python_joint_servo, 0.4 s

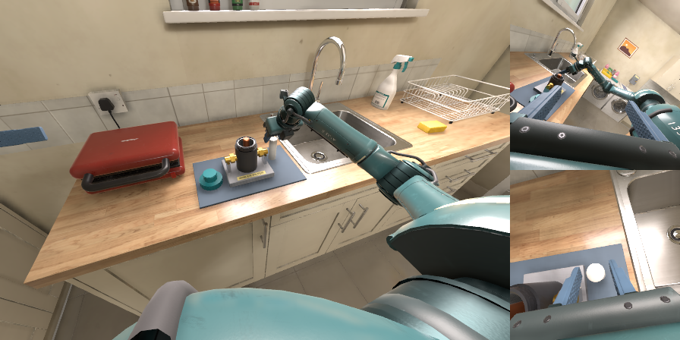R joints 52 44 -38 93 -134 81 28, 611 -304 101, 57 1 -82, 1 -100 0, 47. L joints 35 30 12 114 -65 88 -7, 399 183 336, 11 -99 -7, -92 -13 37, 110. Torso joints 436. Camera 107 -31 461, 69 -27 -67, -37 -93 0
right.servo_j([0.902, 0.770, -0.671, 1.620, -2.343, 1.412, 0.496])
right.gripper.move(0.047)
left.servo_j([0.607, 0.532, 0.214, 1.985, -1.131, 1.544, -0.119])
left.gripper.move(0.110)
torso.move(0.436)

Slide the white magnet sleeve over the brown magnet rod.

right.gripper.move(0.018)
